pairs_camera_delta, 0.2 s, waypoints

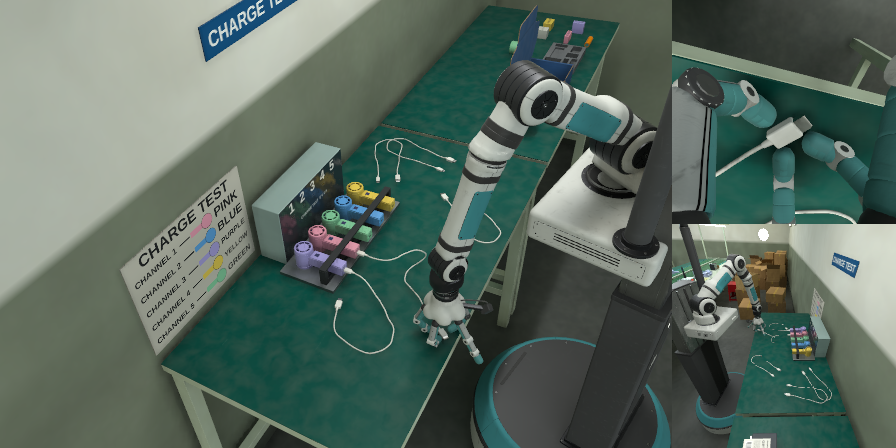R 264 274 1523, 6 75 65, -93 28 -24, 30, tips 0 -23 133, 111 -36 131, 13 18 133, -14 18 132, -112 -36 130. Base. Camera 1218, -7 -76 -65

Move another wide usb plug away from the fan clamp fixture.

position x=+0 y=+1 z=+1 rotation rx=+0.0 ry=+0.0 rz=+0.1 thumb thumb_x=+0 thumb_y=+1 thumb_z=+0 index index_x=+1 index_y=-1 index_z=-1 middle middle_x=+0 middle_y=-1 middle_z=+0 ring ring_x=+0 ring_y=+0 ring_z=+0 little little_x=-1 little_y=+0 little_z=-1
